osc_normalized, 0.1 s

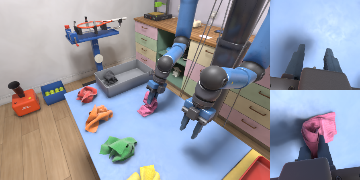R 454 -60 53, 35 -1 -94, 93 -3 35, 14. L 498 220 133, 26 3 -97, 9 -100 0, 40. Base. Camera 850 402 607, -42 -66 -62, -83 56 -3

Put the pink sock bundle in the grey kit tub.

[0.003, -0.022, 0.084, -0.004, 0.005, -0.001, 0.84, 0.000, 0.000, 0.000, 0.000, 0.000, 0.000, 0.15, 0.000, 0.000, 0.000]
